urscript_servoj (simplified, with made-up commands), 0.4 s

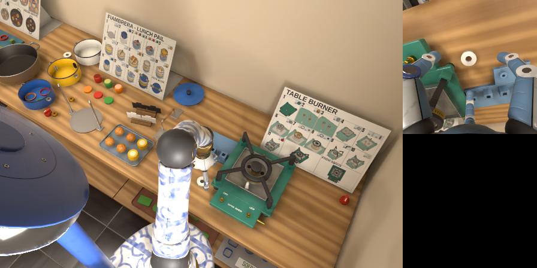R joints -26 26 -8 120 7 35 -34, 430 132 938, 0 1 -100, 68 73 0, 114, tips 0 -67 146, 55 32 147, -56 33 147. Torso joints 585. Base. Camera -102 -197 2079, 49 31 -81, 54 -84 1
servoj([-0.4597, 0.4477, -0.1421, 2.0883, 0.1204, 0.6124, -0.5857])
rq_move(50)
set_thumb([0.000, -0.067, 0.146])
set_index([0.055, 0.032, 0.147])
set_middle([-0.056, 0.033, 0.147])
set_torso([0.585])
set_base([0.000, 0.000, 0.0000])

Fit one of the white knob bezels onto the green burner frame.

servoj([-0.4539, 0.4675, -0.1372, 2.0883, 0.1250, 0.5921, -0.5909])
rq_move(76)
set_thumb([0.000, -0.060, 0.146])
set_index([0.049, 0.028, 0.147])
set_middle([-0.049, 0.028, 0.147])
